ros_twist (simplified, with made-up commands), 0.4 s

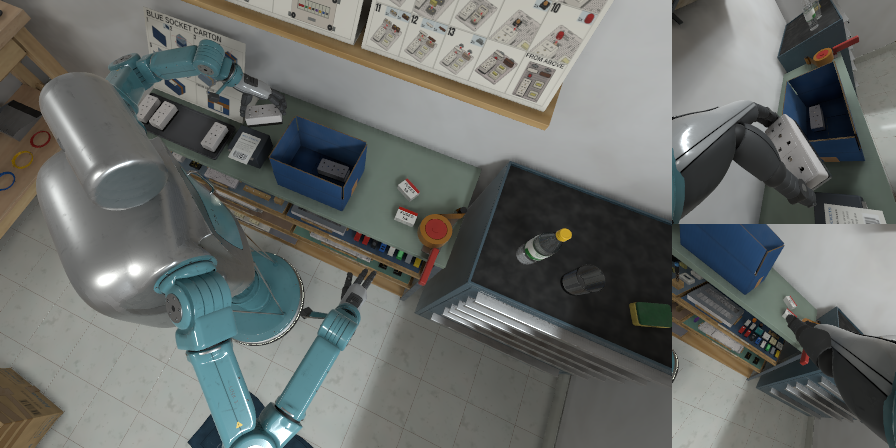R 298 -368 1052, -8 -4 -100, 90 42 -9, 30, tips 56 104 74, 27 144 97, 4 153 102. L 381 250 1138, -6 -7 -100, -89 45 2, 96, tips 14 15 122, 22 -110 122, 4 -108 124. Base. Camera 201 -465 2072, 17 29 -94, 84 -54 -1

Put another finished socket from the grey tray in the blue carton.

right_twist: {linear: {x: 0.000, y: 0.000, z: 0.000}, angular: {x: 0.00, y: 0.00, z: 0.00}}
right_gripper: {position: 0.030}
right_thumb: {thumb_x: 0.000, thumb_y: 0.000, thumb_z: 0.000}
right_index: {index_x: 0.000, index_y: 0.000, index_z: 0.000}
right_middle: {middle_x: 0.000, middle_y: 0.000, middle_z: 0.000}
left_twist: {linear: {x: 0.108, y: -0.251, z: -0.020}, angular: {x: -0.06, y: 0.01, z: -0.69}}
left_gripper: {position: 0.093}
left_thumb: {thumb_x: 0.000, thumb_y: 0.000, thumb_z: 0.000}
left_index: {index_x: 0.000, index_y: 0.000, index_z: 0.000}
left_middle: {middle_x: 0.000, middle_y: 0.000, middle_z: 0.000}
cmd_vel: {linear: {x: 0.000, y: 0.000}, angular: {z: 0.000}}
